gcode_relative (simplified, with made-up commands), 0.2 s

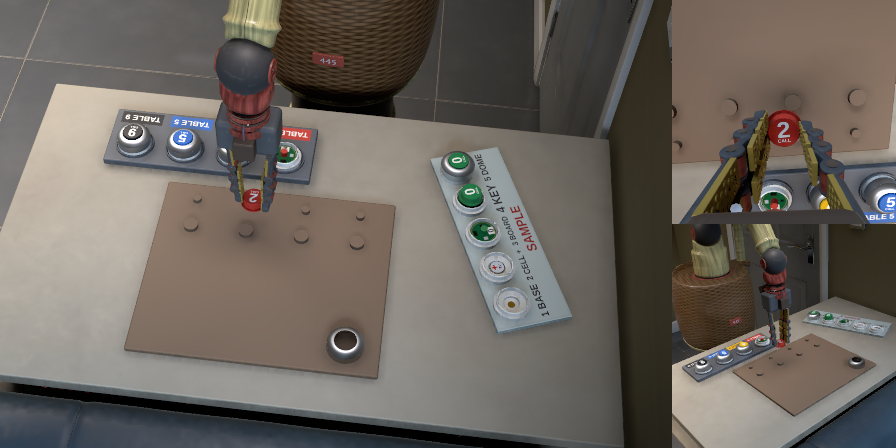R 611 -45 105, 1 0 -100, 3 -100 0, 31. Base. Camera 1612 243 1426, -59 -9 -80, -18 98 2

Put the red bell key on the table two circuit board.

G91 G1 X-49.9 Y6.3 Z0.0 A0.0 B0.0 C0.0 S24.8
